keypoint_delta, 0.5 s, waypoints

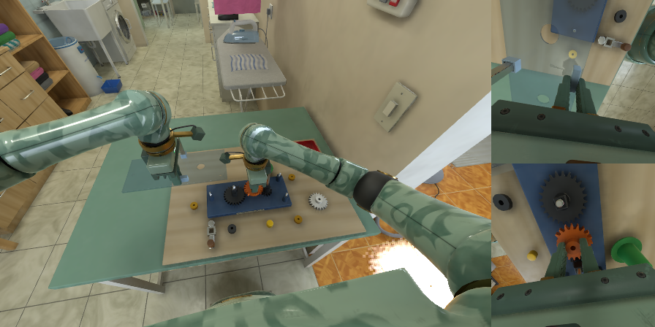R 27 516 325, 0 100 1, -15 -1 99, 23. L -186 409 280, 0 100 -1, 15 -1 -99, 11. Base. Head -10 51. Camera 602, 0 78 63, 100 0 0

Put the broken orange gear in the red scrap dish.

R523438560497500521504501476 L500499500498501511502500489 B500500500 E500500
